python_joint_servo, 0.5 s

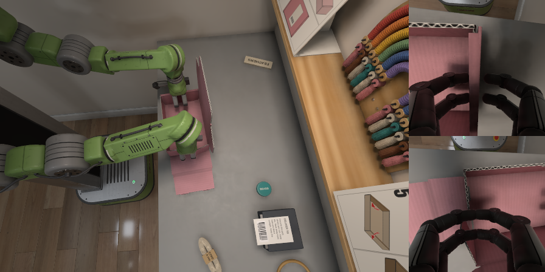R joints -5 0 71 28 54 -128 -36, 544 -126 61, -6 13 -99, 3 99 13, 0, tips 18 -6 129, 18 4 130, -18 5 130, -18 -5 130. L joints -11 -3 68 32 40 -119 -37, 537 107 21, 0 0 -100, -3 100 0, 19, tips 18 18 130, 18 -17 130, -18 -17 130, -18 17 130. Torso joints 656. Base. Camera 595 -368 799, 3 35 -94, 99 -14 -2
right.servo_j([-0.080, 0.005, 1.243, 0.494, 0.939, -2.236, -0.636])
right.gripper.move(0.000)
right.move_thumb(0.018, -0.006, 0.129)
right.move_index(0.018, 0.004, 0.130)
right.move_middle(-0.018, 0.005, 0.130)
right.move_ring(-0.018, -0.005, 0.130)
left.servo_j([-0.197, -0.058, 1.185, 0.561, 0.707, -2.081, -0.638])
left.gripper.move(0.019)
left.move_thumb(0.018, 0.018, 0.130)
left.move_index(0.018, -0.017, 0.130)
left.move_middle(-0.018, -0.017, 0.130)
left.move_ring(-0.018, 0.017, 0.130)
torso.move(0.656)
base.move(0.000, 0.000, 0.000)

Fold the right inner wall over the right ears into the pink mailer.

right.servo_j([-0.079, 0.006, 1.237, 0.493, 0.939, -2.232, -0.640])
right.move_thumb(0.018, 0.007, 0.120)
right.move_index(0.018, -0.016, 0.114)
right.move_middle(-0.018, -0.018, 0.113)
right.move_ring(-0.018, 0.016, 0.113)
left.servo_j([-0.197, -0.053, 1.180, 0.558, 0.705, -2.079, -0.640])
left.gripper.move(0.001)
left.move_thumb(0.018, 0.009, 0.126)
left.move_index(0.018, -0.003, 0.124)
left.move_middle(-0.018, -0.003, 0.123)
left.move_ring(-0.018, 0.002, 0.123)
